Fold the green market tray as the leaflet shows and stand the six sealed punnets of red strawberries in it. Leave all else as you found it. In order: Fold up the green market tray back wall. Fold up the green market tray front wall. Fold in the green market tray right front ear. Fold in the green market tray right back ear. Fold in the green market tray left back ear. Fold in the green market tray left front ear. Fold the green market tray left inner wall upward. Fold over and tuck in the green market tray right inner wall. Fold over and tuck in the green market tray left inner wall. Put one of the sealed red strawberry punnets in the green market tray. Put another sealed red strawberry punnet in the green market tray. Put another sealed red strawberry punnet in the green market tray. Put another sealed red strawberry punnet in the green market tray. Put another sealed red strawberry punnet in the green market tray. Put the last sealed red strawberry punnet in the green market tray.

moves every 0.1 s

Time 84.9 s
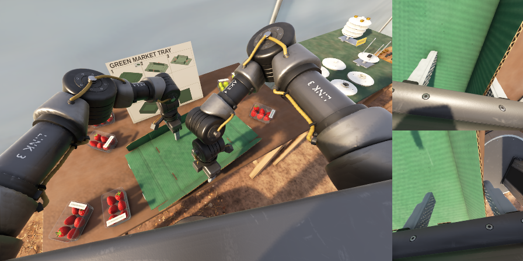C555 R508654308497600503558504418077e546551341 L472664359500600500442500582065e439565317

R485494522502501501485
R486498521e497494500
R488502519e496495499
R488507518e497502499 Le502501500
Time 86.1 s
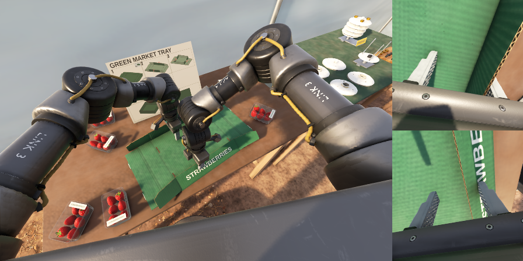C555 R500658319498600502557503418065e544552340 L473664359500600501442500582065e439563317

hold
hold
hold
hold
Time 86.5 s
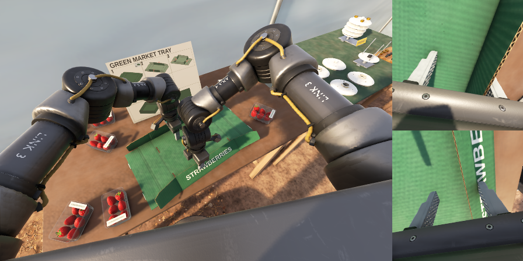C555 R500658319498600503557503418065e544552340 L473664358500600501442500582065e439563317

hold
hold
hold
hold
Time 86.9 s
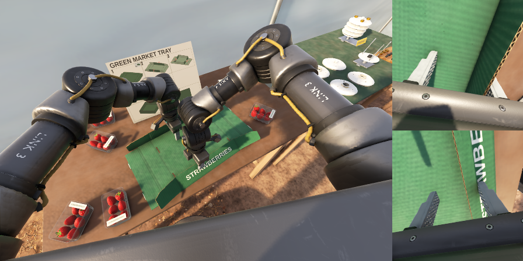C555 R500658319498600503557503418065e544552340 L473664358500600501442500582065e439563317

hold
hold
hold
hold
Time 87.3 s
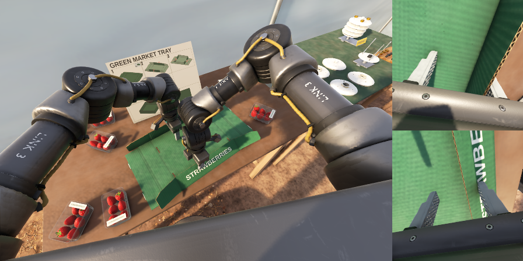C555 R500658319498600503557504418065e544552340 L473664358500600501442500582065e439563317

hold
R507497495501500501512 L503508497
R518489488501500501527 L503509497
R533489492500500500500
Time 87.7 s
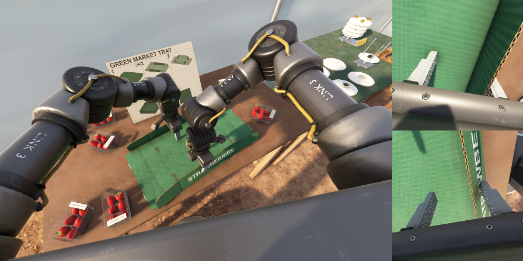C555 R505655316498600503557504418080e547550341 L473664358500600500442500582065e440563317

R545493502498500499527
R550499513497500498500e547493504
R550503520496500497500e555500501
R547505526496500497500e557507498
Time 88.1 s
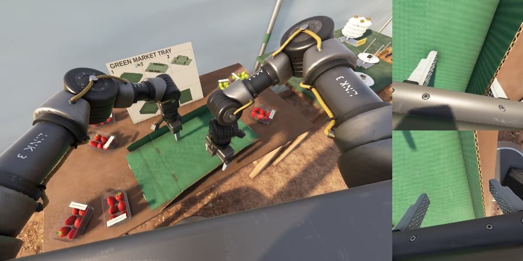C555 R525655322501600499557498418099e566548342 L473664358500600500443500582065e440564317

R546505528496500497500e553507495 Le501506499
R544504530496500497500e549507492 Le502506499
R545504531496500497500
R545505530496500497500
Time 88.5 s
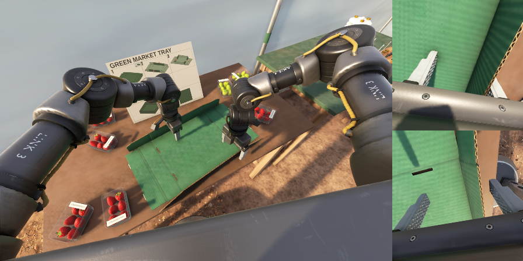C555 R543656334505600493557491418099e587551340 L473664358500600500443500582065e439564317

R543505531496500497500e528504492
R536505534496500497500e519508494
R524505537497500497500
R497504537
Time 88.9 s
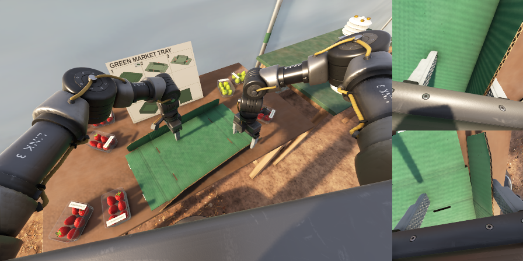C555 R556658349509599487557484419100e595553337 L473664358500600500443501582065e439564317

R473503534
R459502524500500500500
R458501512
R461500504
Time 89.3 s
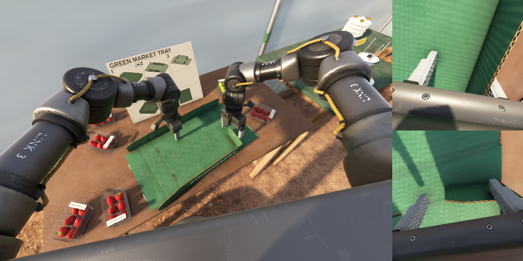C555 R541658357509599487557484420100e580555341 L473664358500600500442500582065e439564317

R471500501502501501500
R487495514507501504500
R501489530512501508500
R508485540514500511500e532487495
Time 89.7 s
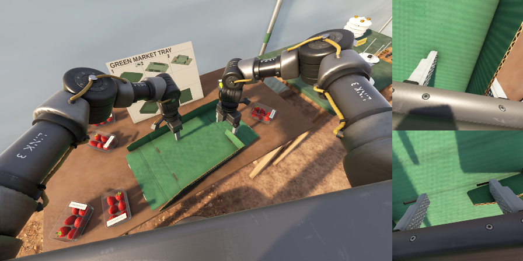C555 R537655364502600498557497418099e579554341 L473664358501600500443501582065e440564317

R507483543515500511500e530487495
R497481545512500508500
R485479547507500505500
R476484546503500502500
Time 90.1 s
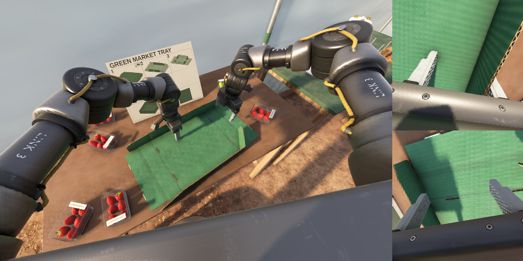C555 R533647383491599512557515419099e583550340 L473664358500600500443501582065e439564317

R472491544
R474506537
R481521528
R495533508
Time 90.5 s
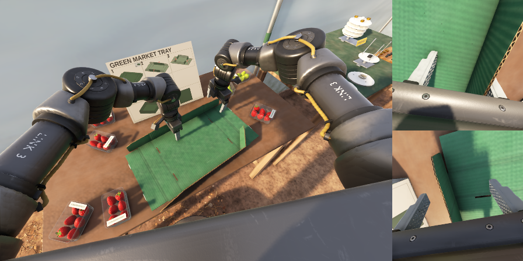C555 R524651396491599512557515419099e565554342 L473664358501600500443501582065e440564317

R508535487
R516524468e535505498
R516510457e543493497
R508502454e535493497
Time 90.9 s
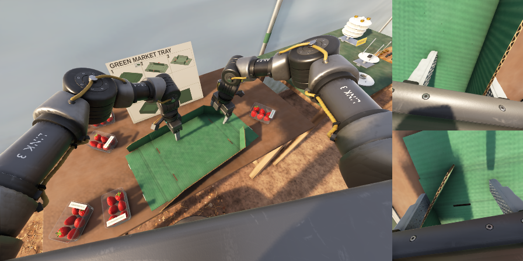C555 R529659383491599513556516419100e574558341 L473664358501600499443501582065e439564317

R497501458
R489501467
R488502476
R491501487
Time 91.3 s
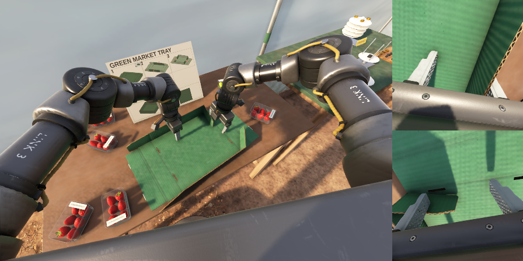C555 R526658370491599513556516419099e580557341 L473664358501600499443501582064e439564317

hold
R500501500
hold
R501500499500499500493
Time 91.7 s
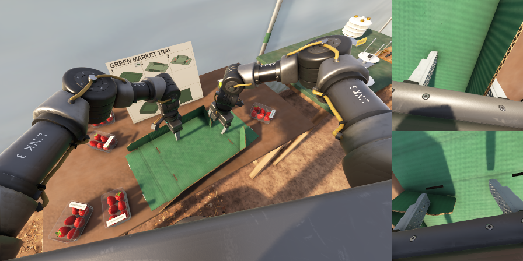C555 R526658369491599513557516419099e580557341 L473664358501600499443501582064e439564317

R505496490501494499500
R510493481501486498482
R507493481502478497500
R500495487503472496484
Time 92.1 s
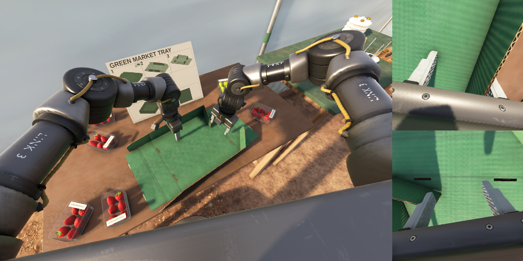C555 R528656362491599514574516435071e584554340 L473664358501600499443501582064e439564317

R494497492504469496500e495487502
R492498494504468496484e491488503
R491498496504468495500e490491502
R491499497503469495484e489494502
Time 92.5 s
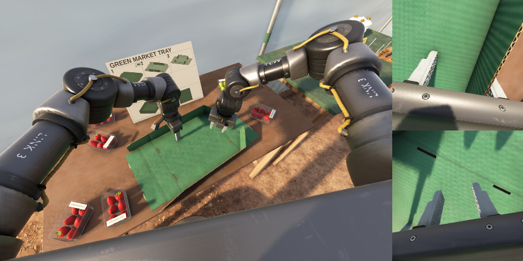C555 R525655359491598516596513476041e581550341 L473664358501600499443501582064e439564317

R491499497503468496500e490494502
R491500497504468496484e494497501
R490501498504468496500e493499501
R490504497504469496487e491502502 L499506499501500501510
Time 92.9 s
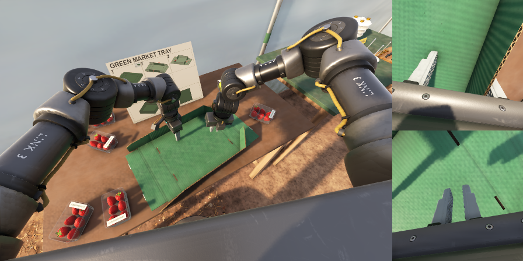C555 R521654358489598517597507523011e577548341 L473664358501600499443501582064e439564317

R491508497504469496500e496508501 L489497497
R491511498504470496495e495514500 L477486493502500501518
R493517498502479497500e495514501 L465480487504500502500
R496520498501489498500 L458483477504500503507
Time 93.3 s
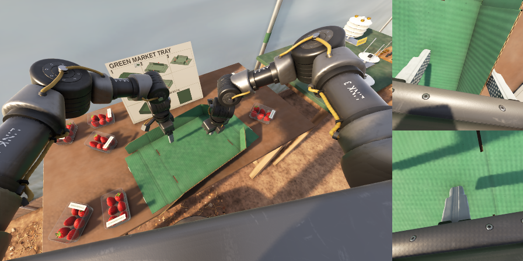C555 R518660356488598516583501556000e574552341 L462659353499600502443497582092e427558316

R498517498501496499500 L454492470505500504500e446485492
R499511500 L456496468506500504507e450487489
R501511500 L460501464506500504500e456493488
R501512500 L467502464505500504500
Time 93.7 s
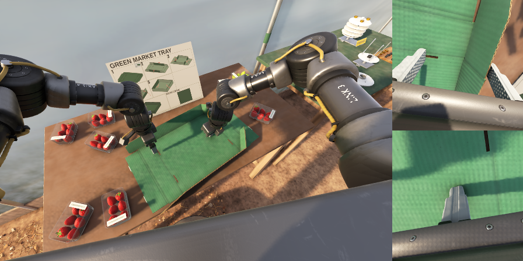C555 R517664357488598518582500557000e573556342 L445658339493599512443487581100e406554313

R501513500 L479502477503500503500
L493502493
hold
L501502502
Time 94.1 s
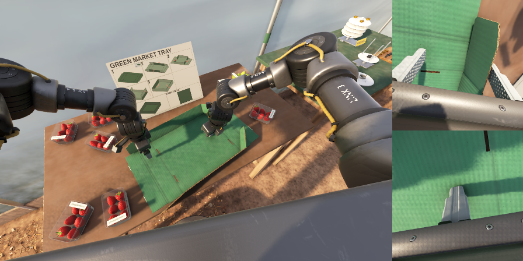C555 R517664357488598518582500557000e573556342 L442658335491599514443484581100e401554311

hold
hold
hold
L516503487
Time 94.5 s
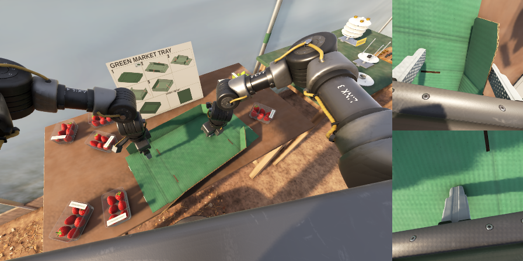C555 R517664358488598518582499557000e573556342 L442658335491599513443484581100e401554311

L532503473
L543503474
L544502487e540504511
L538502498
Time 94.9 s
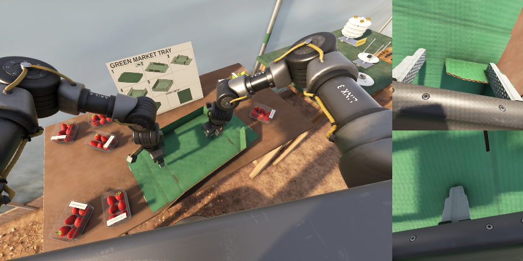C555 R517664358488598518582499557000e573556342 L459659326491599513443484581100e412556315

L529500502499500499500
L513495489494500496500
R501513500 L499489473488500492500
L492485463485501489500
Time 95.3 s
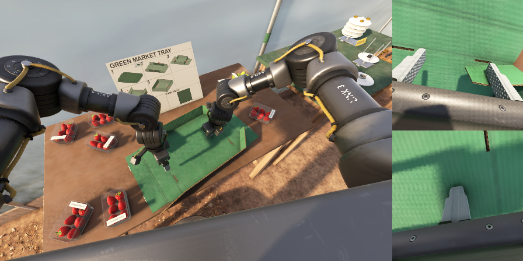C555 R517664358488598518582500557000e573556342 L463655318499600503442497582100e414556315

L493483459485501489500e461493489
L503481458488500492500e480491494
L515480457491500495500
L524484457
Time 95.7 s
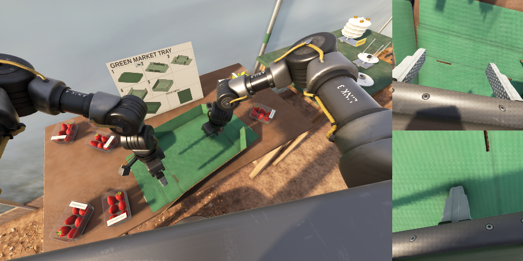C555 R517664358488598518582499557000e573556342 L466647300509599488443515581100e405553313

L527491459
L525507464
L519521475
L506531495
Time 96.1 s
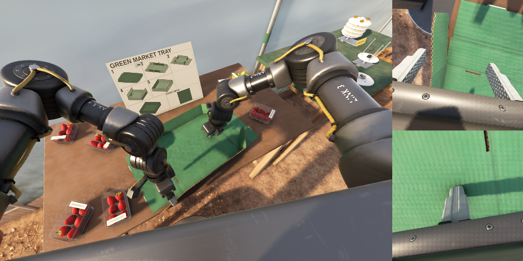C555 R517664358488598518582500557000e573556342 L475651286509599488444515581100e416558316

L492533516
L484523535e479508494
L483510546e481493496
L493502549
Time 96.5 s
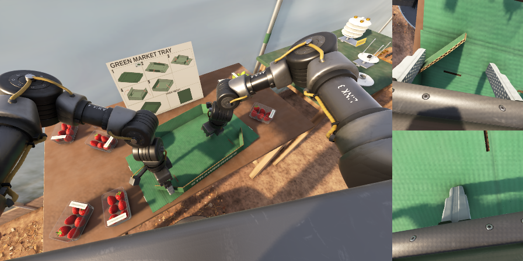C555 R518664358488598518582499557000e573556342 L470659300509599487444516581101e411563314

L504500545
L511500537
L510499527500501500497
L492493515501504500497
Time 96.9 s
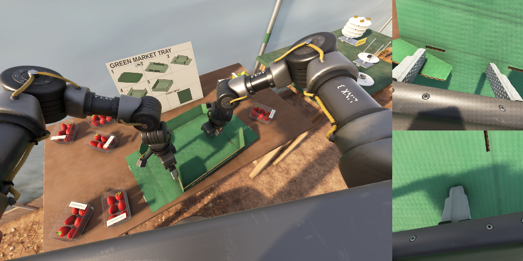C555 R517664357488598518582500557000e573556342 L473658313509599487445515582100e413561315

L473487506502510500500
L466485499503520499496
L470488495504529499490e480479495
L476490495504533499500
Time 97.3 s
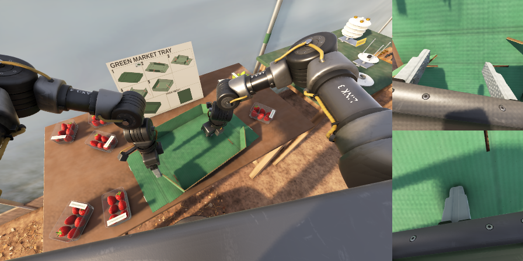C555 R518664358488598518582499557000e573556342 L460652311506599491474511596087e405553313

L482492495504533500495
L485494495504533500500
L486496494504534499495
L487496495505534499500
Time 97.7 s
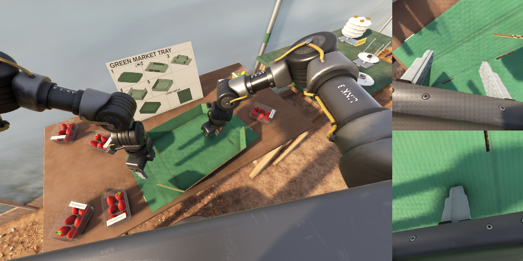C555 R517663358488598518582499557000e573556342 L453649308504600495523504597077e400548311

L487495495505534499494e492488496
L488495495504533500500
L488495495504533500495
L488496494505533499500
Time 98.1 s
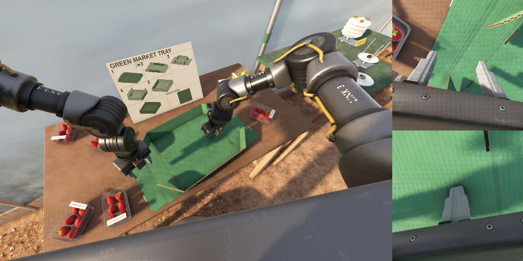C555 R517664358488598518582500557000e573557342 L448647305503600501566497575066e396544309

L488496495504531499500
L493498498502520500500
L498500501501508500500
hold
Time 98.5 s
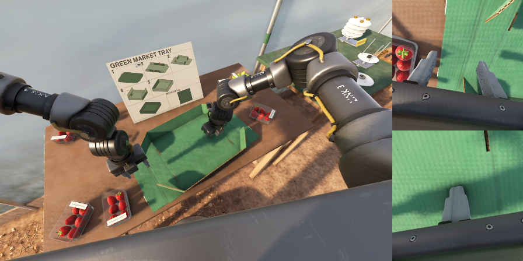C555 R517664358488598518582499557000e573557342 L446646303504600504582494557066e392544307

hold
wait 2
L500501503
L500502504
L500502504
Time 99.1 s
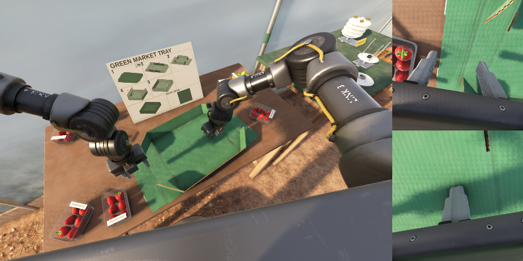C555 R517664358488598518582499557000e573557342 L446646304504600504582494557066e391544307

hold
hold
L501514499499499500500
L501527496499498500500
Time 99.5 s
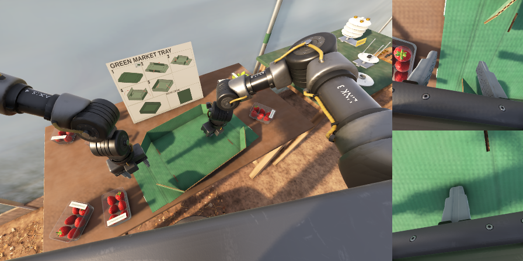C555 R517664358488598518582499557000e573557342 L446648304504600504582494558066e392546307

L501533496
L500531499e502525501
L500526500e504518501
L500520501e502514500
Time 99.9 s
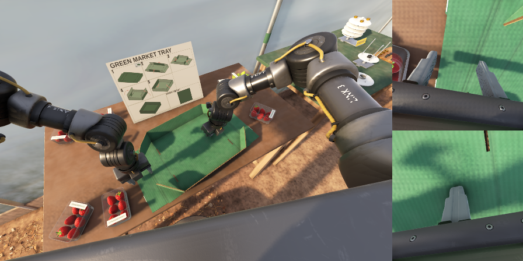C555 R518664358488598518582499557000e573556342 L446660302504600503581495559066e393556308

L500515503e500512499
L501512502e502512499
L503507504
L505503505
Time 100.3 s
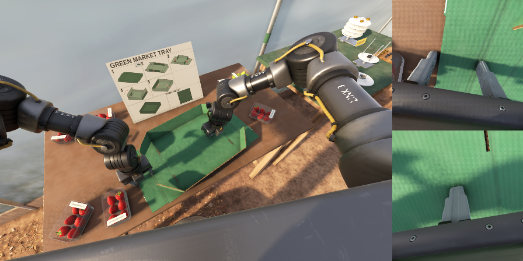C555 R517664358488598518582499557000e573556342 L446664302504600503581495559066e394560308

L506503506
L507503507
L505500506
L504496505
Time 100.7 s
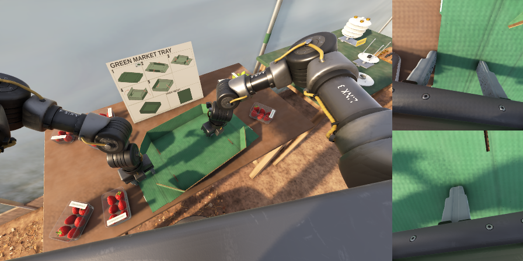C555 R518664358488598518582499557000e573556342 L447664303503600502581496558067e395560309

L504494505
L503493505
L502497504
L501502502
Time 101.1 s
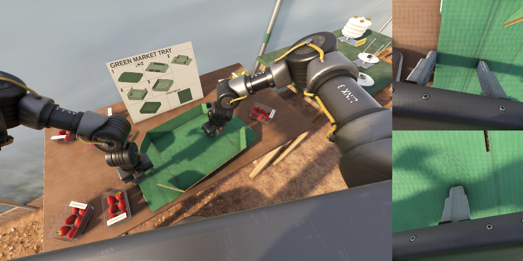C555 R518664358488598518582499557000e573556342 L448662303504600502581496559067e395558309

L498505501
L497506500
L498505500
L501504502
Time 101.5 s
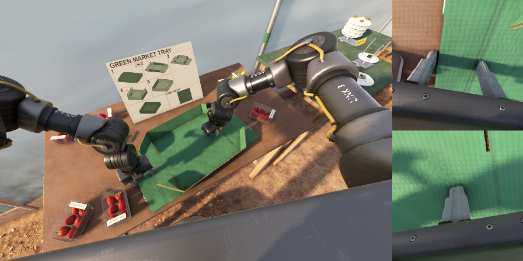C555 R517664358488598518582499557000e573556342 L447664302504600503581495559066e393560307

L504502504
L506501506
L505496506
L504490506
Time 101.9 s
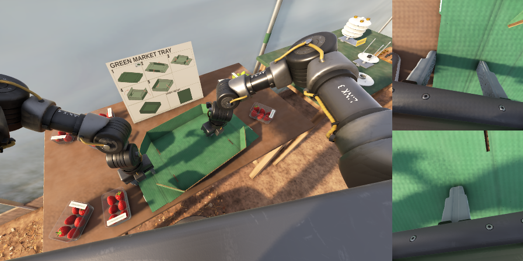C555 R518664358488598518582499557000e573556342 L448664303504600503581496559067e395560308

L506485507
L507483508
L508483508
L509484509
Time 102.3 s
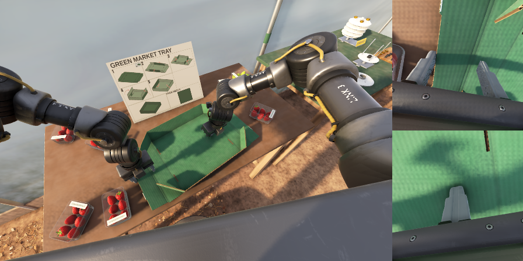C555 R518664358489598518582499557000e573556343 L449657304503600502581496559068e396554309

L511486510
L513488512e510486505
L517490515
L520493517
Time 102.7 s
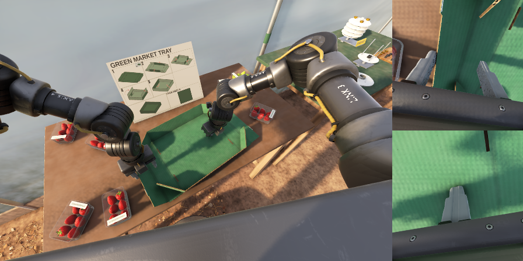C555 R518664358489598518582499557000e573556343 L452652306503600502581496559068e400548311

L522496518
L520498517
L519499516
L518498515
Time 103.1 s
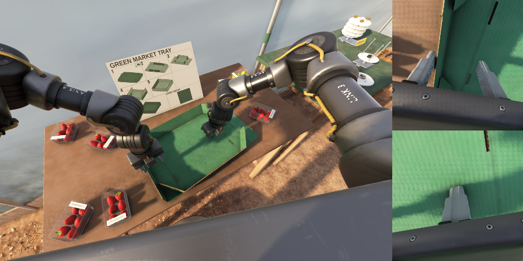C555 R517663358488598518582499557000e573556342 L459650312504600503581496559067e406547313

L517494514
L517488514
L520486516
L523487519
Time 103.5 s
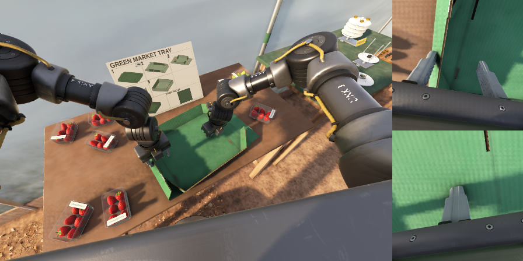C555 R518663358488598518582499557000e573556342 L466646316504600503581495559067e411544315

L527491521
L527495522
L525500520
L521502517e521500503
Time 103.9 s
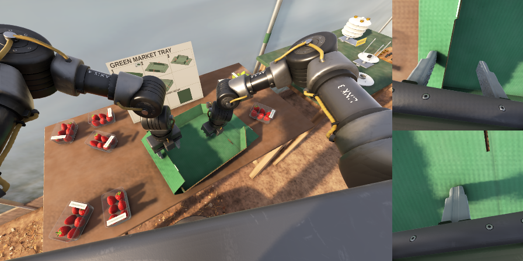C555 R517664358488598518582499557000e573556342 L475643323504600502581496559066e420543317

L513503511
hold
hold
hold
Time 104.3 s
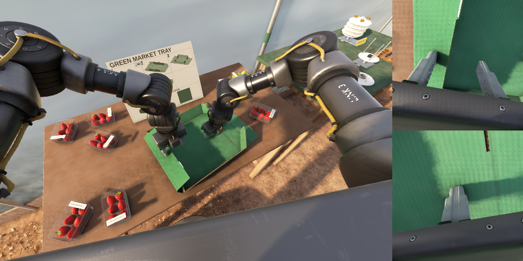C555 R517663358488598518582499557000e573556342 L478642325504600503581495559066e424542317

L492490497
L485477491500500500477
L488471494499500501500
L498476502498500502460
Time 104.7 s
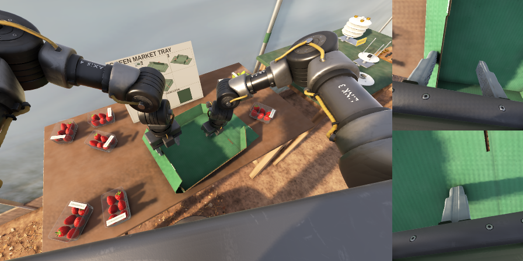C555 R518663358488598518582499557000e573556342 L474635322503600503581496558059e419536316

L512498513500499504460
R502510499 L520523519503499507462
R501497499 L514541517507500508500
R503481499498499500510 L504548511510500508484e533530505
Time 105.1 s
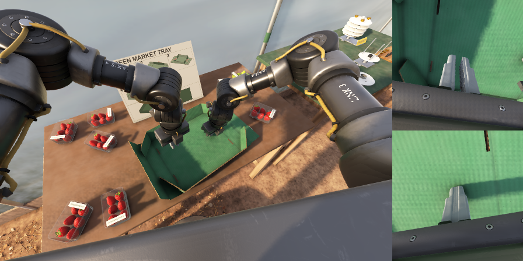C555 R518663356488598517582500557000e573555341 L479641327495600506581500559004e431540317

R508464505498499500500 L498547504509500506500e526531502
R518460510497499499526 L498540500507500504500
R530472516495499498500 L498533499e507532499
R539483524494499497524e526491495 L499525501502500501500e498529499
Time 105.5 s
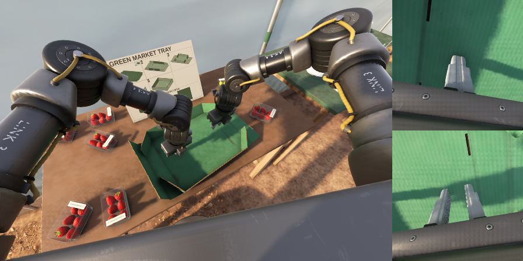C555 R525649361489599513581501559026e581544341 L479658329488598516581500559000e439553318

R544494528493500497500 L500520501e499524498
R544498527492500497517 L500515500
R540495526494500498500 L500510500
R536497522494500498510 L499513499
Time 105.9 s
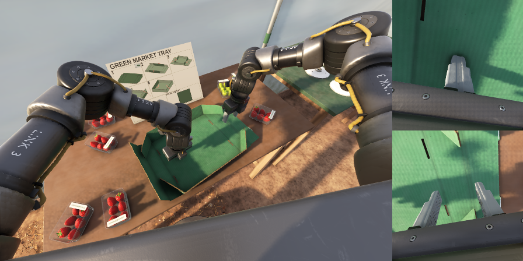C555 R542648372493600503581504559057e589545339 L479665329488598517581500559000e439561317

R530497520495500497500
R523499518496500498500e498505500
R513500512
hold
